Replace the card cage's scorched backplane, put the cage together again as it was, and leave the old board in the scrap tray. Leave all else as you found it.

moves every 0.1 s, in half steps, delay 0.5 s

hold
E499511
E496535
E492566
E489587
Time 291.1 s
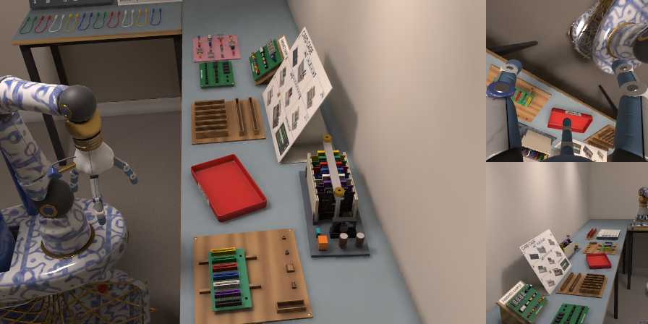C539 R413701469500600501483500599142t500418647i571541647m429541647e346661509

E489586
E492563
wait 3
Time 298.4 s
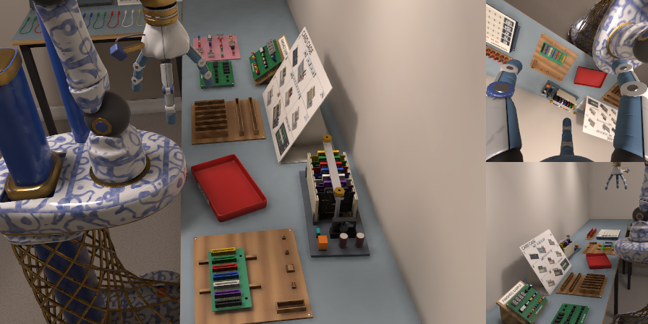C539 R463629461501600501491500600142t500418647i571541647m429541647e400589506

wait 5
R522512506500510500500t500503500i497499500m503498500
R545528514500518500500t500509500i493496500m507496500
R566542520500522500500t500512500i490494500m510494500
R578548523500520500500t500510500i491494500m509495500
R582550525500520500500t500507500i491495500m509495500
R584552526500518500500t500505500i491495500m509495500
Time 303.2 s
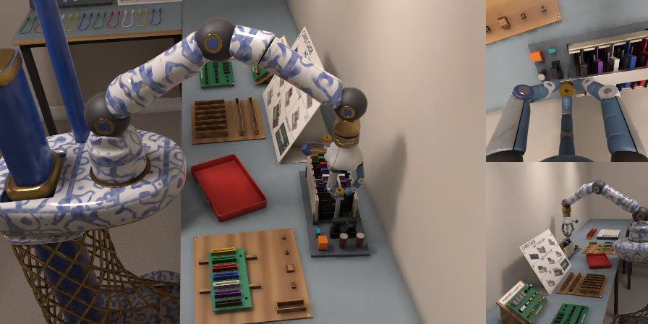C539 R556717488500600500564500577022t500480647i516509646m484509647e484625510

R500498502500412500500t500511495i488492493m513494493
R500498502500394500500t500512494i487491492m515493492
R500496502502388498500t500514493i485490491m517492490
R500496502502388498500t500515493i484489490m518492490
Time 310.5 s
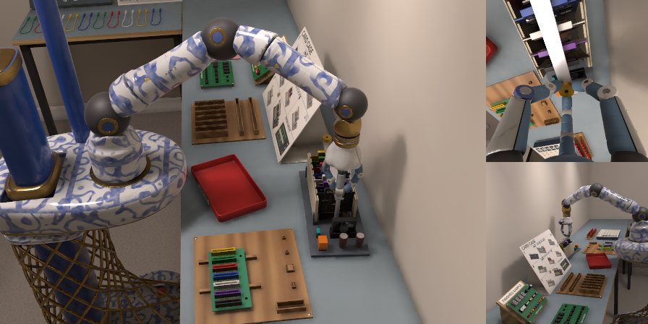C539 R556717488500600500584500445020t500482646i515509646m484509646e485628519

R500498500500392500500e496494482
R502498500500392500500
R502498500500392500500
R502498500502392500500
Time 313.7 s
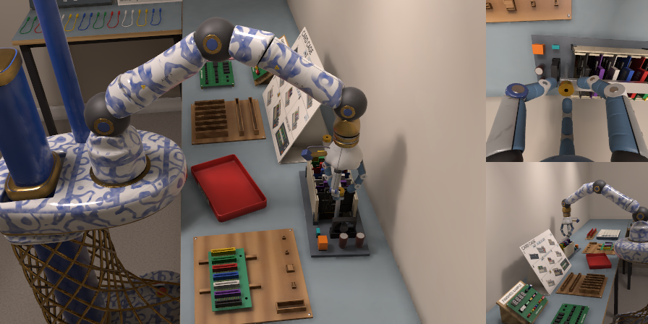C539 R556717488500600500561500579037t500473646i524513646m478513646e484625511

R498500500500610500500
R498500500498610500500
R500500500498610500500
R500500498500608500500
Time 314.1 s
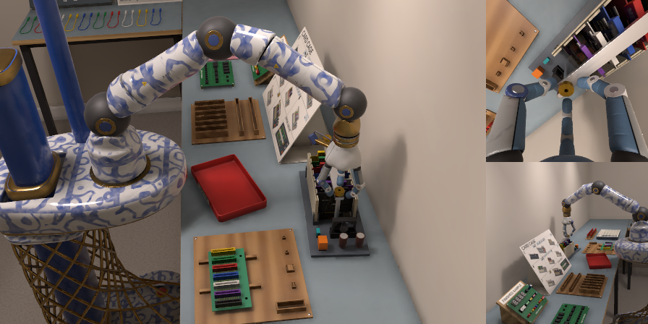C539 R556717488500600500599500512037t500473646i524513646m478513646e485627516

R500498498500608500500e506518523
R500500500500610500500
R500500502498610500500
R498500500498610500500
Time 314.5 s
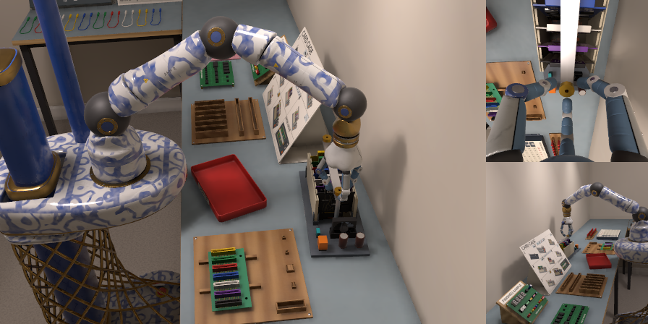C539 R556717488500600500578499437037t500473646i524513646m478513646e486629520

R500498498500610500500
R500500498500610500500
R500500498498608500500e506520521
R500500500498592500500t500504500i496499500m503498500
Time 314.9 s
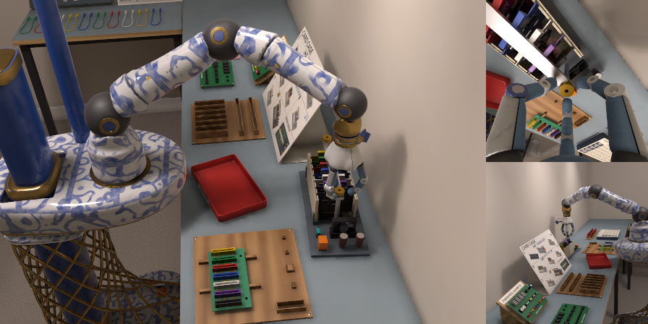C539 R556717488500600500510500401037t500473646i524513646m478513646e487633525

R500500502500552500500i492496500
R500500500500518500500t500504500m503498500
Rt500504500i497498500m503498500
Rt500504500i498499500m503498500
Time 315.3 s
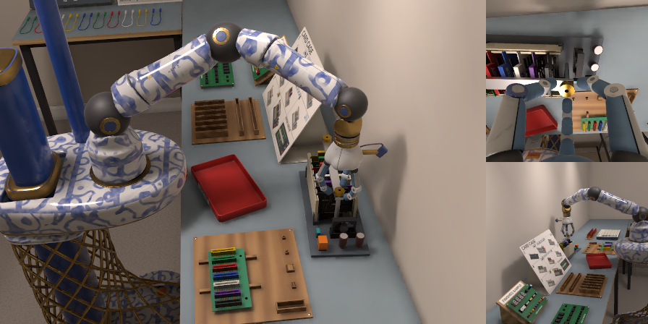C539 R556717488500600500437500423037t500473646i524513646m478513646e488636528

Rt500504500m503498500
Rt500501499i497498499m502499499
R498500500500496500500t500504498i493496497m506496497
R498498500500490500500t500507497i489494495m510494495
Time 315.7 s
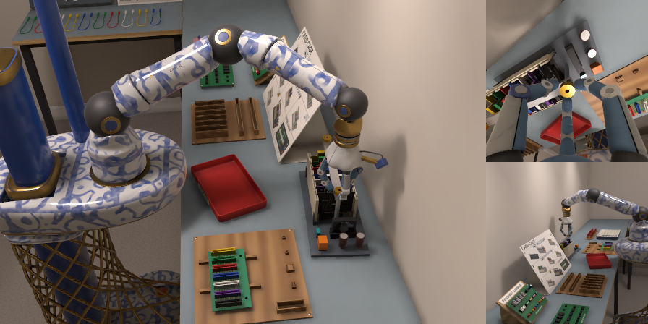C539 R556717488500600500415500448027t500478646i517510646m481512646e488637529

R500498500500468500500t500508497i489494495
R500498500500432500500
R500498500502402500500
R500498500502392500500t500508496i490493494m511496495e495486486
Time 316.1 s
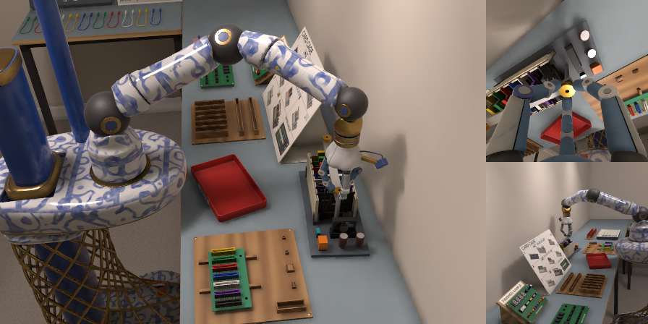C539 R556717488500600500415499447022t500481646i516509646m483510646e488637529

R500498500502392500500t500509496i488492493m513495494
R498498500500392500500t500511495i487491492m514494493
R498498500500390500500m515493492
R500498500500392500500
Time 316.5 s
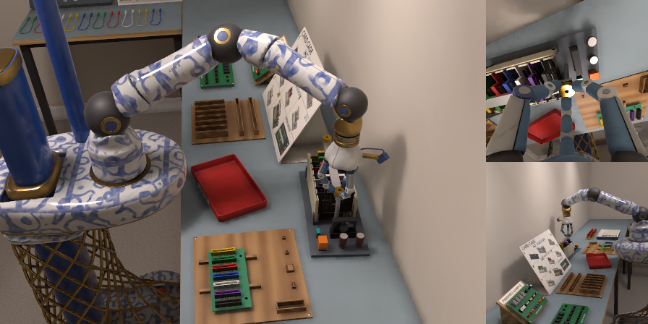C539 R556717488500600500445500416020t500482646i515509646m483508646e488635527

R500498500502392500500i486492492m514494493
R500498500502392500500e496488482
R500498500502390500500
R500498500500392500500
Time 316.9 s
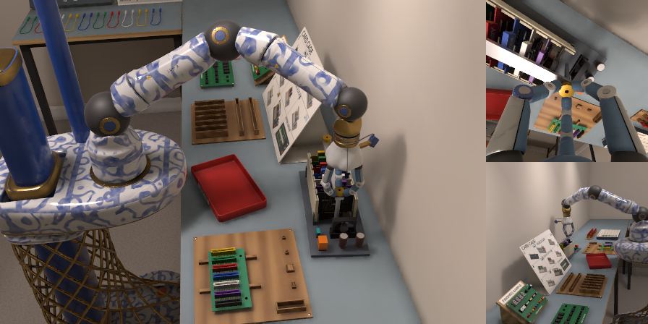C539 R556717488500600499520499402020t500482646i515508646m484509645e486632524

R500498500500392500500
R500498500500392500500
R502498500502392500500
R502498500502392500500e498494480
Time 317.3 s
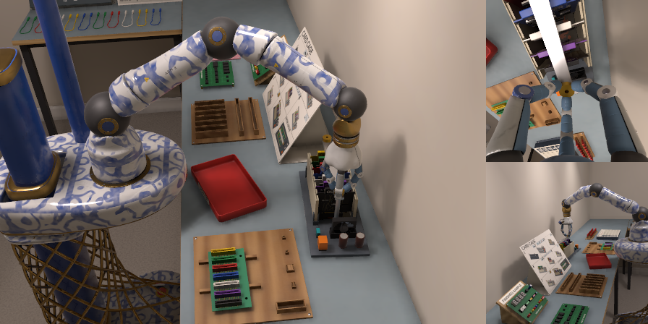C539 R556717488500600500583500444019t500482646i515508646m484509645e486629520

R502498500500392500500
R502498500500392500500
R502498500500392500500
R502498500500392500500
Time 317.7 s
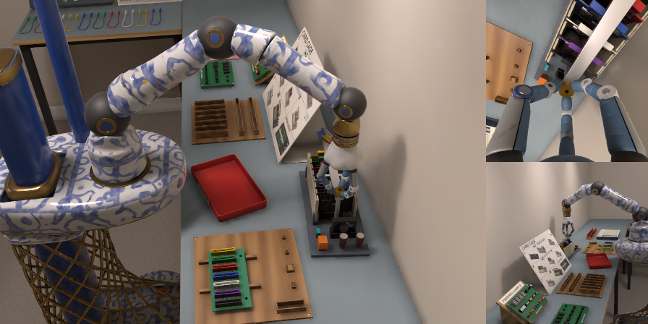C539 R556717488500600500598500519020t500482646i515508646m484509645e484626514

R502498502502390500500
R502498502502390500500
R502498502502392500500e496498482
R502498502500392498500
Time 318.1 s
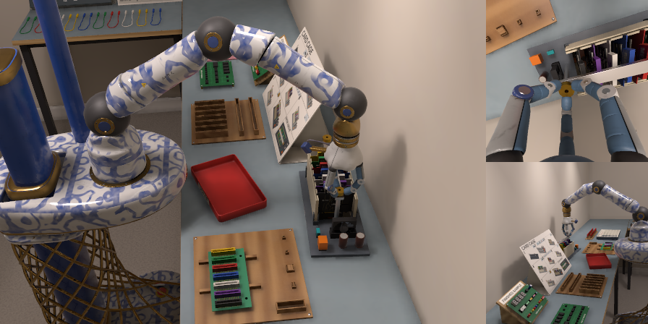C539 R556717488500600500557500582020t500481646i515508646m485509645e484625510

R502498502500392498500m512493494
R502498504500392500500
R502498504500410500500t500506497i491496496m507496497
R502498504502448500500t500501500i499499500m501500500
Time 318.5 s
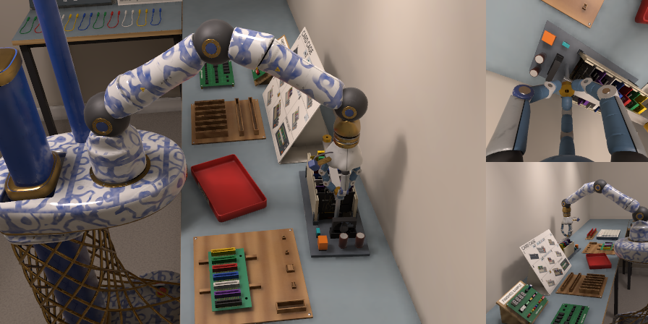C539 R556717488499600500482500598020t500481646i516508646m485509645e483624504

R502498502502480500500t500499500i501500500m500501500
Rt500498500m499501500
Rt500497500i501500499m498501500
Rt500497500i501500499m497501500
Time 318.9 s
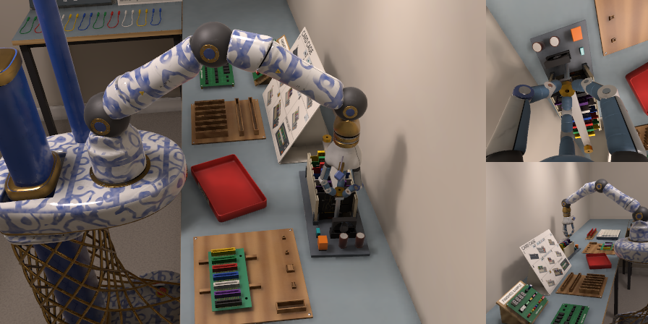C539 R556717488500600499421500561020t500482646i516508646m485509645e482624500

R500500502500500500500t500495500i504502499m495503500
Ri504503499m495503500
R498500500i503503500
R498500498500528500500t500498501i501502501m498501501
R500500498500570500500
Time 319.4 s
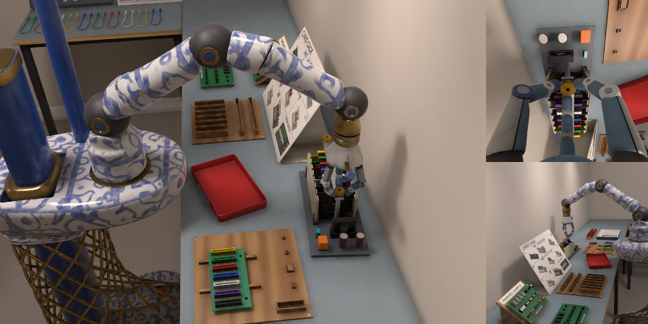C539 R556717488500600500415500553026t500479646i519510647m483510646e482624499

R500500500500600500500
R500500500500610500500m499500500
R498500500500610502500e505504533
R498500500500610502500
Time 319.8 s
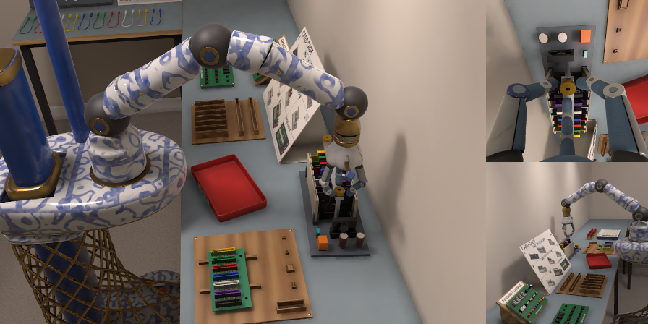C539 R556717488500600500416500555035t500475646i523513646m478513646e482624499

R500500502498610500500
R500500500498608500500
R500500500500608500500
R500500498500610500500
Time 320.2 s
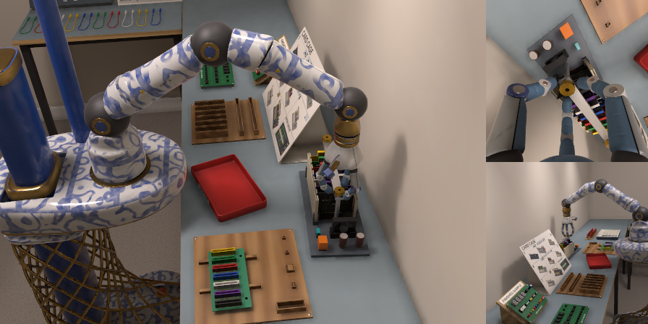C539 R556717488500600501471500596037t500473647i523513647m477513647e483624504

R500500498500610500500
R500500500500610500500
R500500500500610500500
R500500500500610500500e505512531
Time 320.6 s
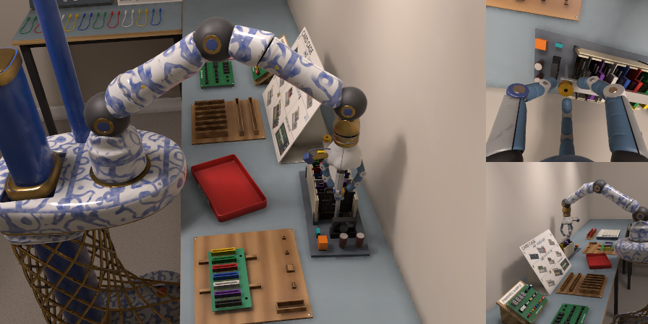C539 R556717488500600500548500588037t500473647i523513647m477513647e484625510

R500500500498610500500
R500498500498610500500
R498500500500610500500
R498500500500610500500
